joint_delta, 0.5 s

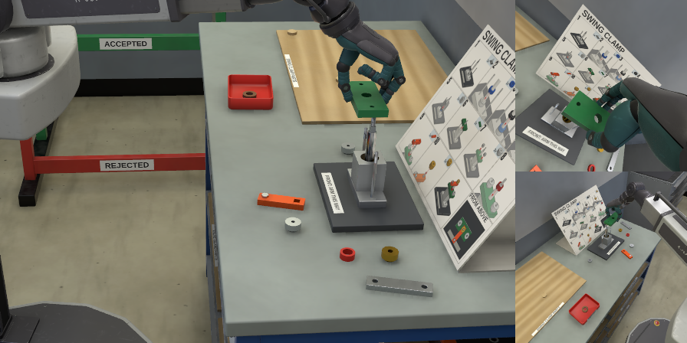R joints 14 100 90 14 -66 -26, 699 -110 1085, 0 -2 -100, 99 16 -1, 45, tips 15 15 122, 24 75 123, 6 75 123, -8 28 65, -17 31 57. Torso joints 686. Camera 589 -1377 1661, -5 86 -50, 100 7 3

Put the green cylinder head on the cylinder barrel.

R466469506487540527486t502525494i499488498m500487496r500500498l501500501
